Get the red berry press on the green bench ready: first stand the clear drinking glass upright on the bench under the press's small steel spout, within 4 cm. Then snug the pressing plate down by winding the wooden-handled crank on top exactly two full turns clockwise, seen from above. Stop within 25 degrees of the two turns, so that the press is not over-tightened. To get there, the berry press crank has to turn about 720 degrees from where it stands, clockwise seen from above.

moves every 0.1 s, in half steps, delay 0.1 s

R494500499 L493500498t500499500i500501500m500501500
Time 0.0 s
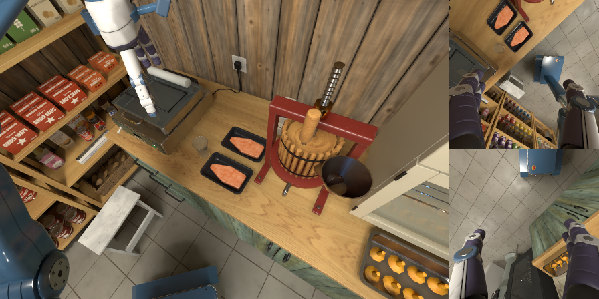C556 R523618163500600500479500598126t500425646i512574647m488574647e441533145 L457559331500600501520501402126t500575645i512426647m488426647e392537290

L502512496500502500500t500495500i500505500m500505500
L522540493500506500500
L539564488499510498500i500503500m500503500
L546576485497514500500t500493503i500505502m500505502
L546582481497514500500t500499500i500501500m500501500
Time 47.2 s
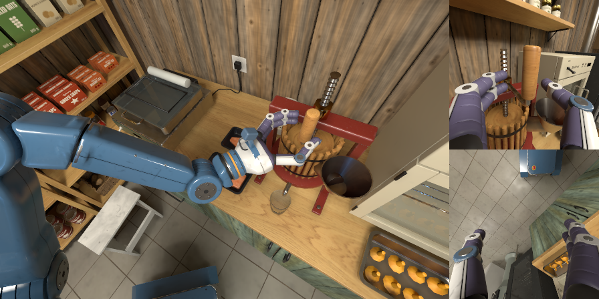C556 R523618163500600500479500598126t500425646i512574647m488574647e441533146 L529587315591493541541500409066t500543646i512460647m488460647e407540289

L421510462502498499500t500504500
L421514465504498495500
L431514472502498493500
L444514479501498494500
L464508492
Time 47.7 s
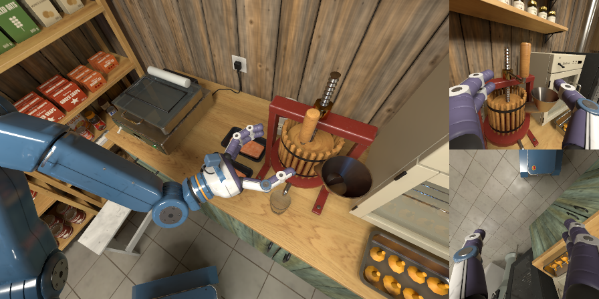C556 R522618163500600500479500598126t500425646i512574647m488574647e441533146 L512590305590490541542500409099t500559645i512443647m488443647e396540293

L480502500502498499500
hold
hold
L494498505
hold
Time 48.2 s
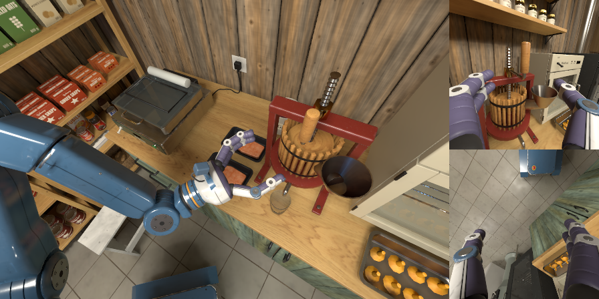C556 R523618163500600500479500598126t500425646i512574647m488574647e441533146 L508592304590488542542500409099t500559645i512443647m488443647e395541294

L494498505
L495500504
hold
L494498502
hold
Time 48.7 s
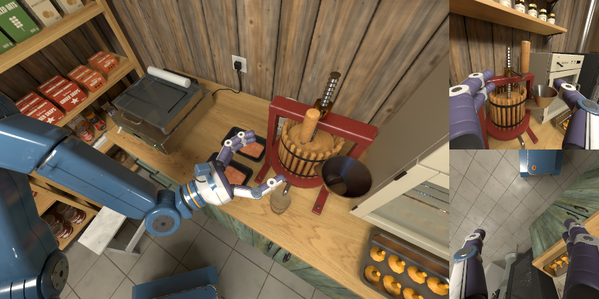C556 R522618163500600500479500598126t500425646i512574647m488574647e441533146 L509592304590488542542500409099t500559645i512443647m488443647e396540293

hold
hold
hold
hold
hold
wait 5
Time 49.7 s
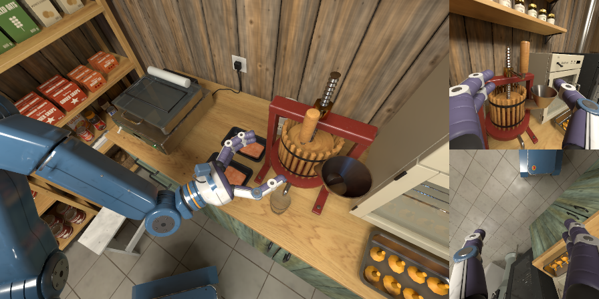C556 R523618163500600500479500598126t500425646i512574647m488574647e441533146 L509592303590488542542500409099t500559645i512443647m488443647e397540293

hold
hold
hold
hold
hold
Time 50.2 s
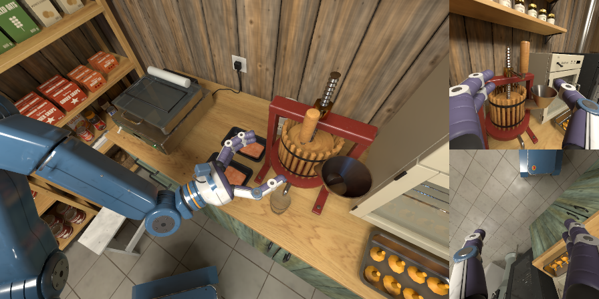C556 R523618163500600500479500598126t500425646i512574647m488574647e441533146 L509592303590488542542500409099t500559645i512443647m488443647e397540293

done
